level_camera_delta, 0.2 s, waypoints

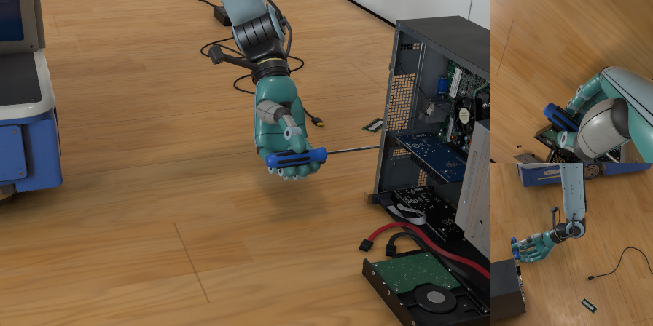R 90 481 921, 36 1 -93, -8 100 -3, 18, tips 18 39 148, 25 75 149, 4 74 149, -15 71 144, -33 71 130. Camera 573, 1 47 88, 100 -3 0

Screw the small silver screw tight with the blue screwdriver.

R502499500505500501485t499519494i499491498m501492497r500498500l500500500
